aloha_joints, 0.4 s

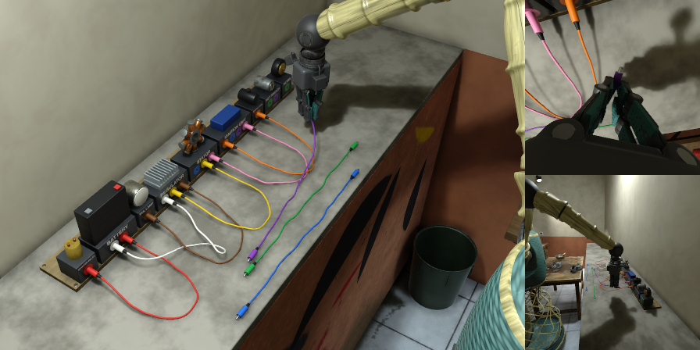R joints 157 36 -11 97 -34 -55 34, 673 -594 1102, 0 0 -100, -64 -77 0, 10. Torso joints 669. Base. Camera 286 649 2053, 28 -68 -67, -92 -39 0
[2.736, 0.627, -0.190, 1.694, -0.595, -0.956, 0.601, 0.09, 0.669, 0.000, 0.000, 0.000]

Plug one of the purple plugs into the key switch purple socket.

[2.627, 0.766, -0.062, 1.488, -0.714, -1.055, 0.090, 0.00, 0.669, 0.000, 0.000, 0.000]
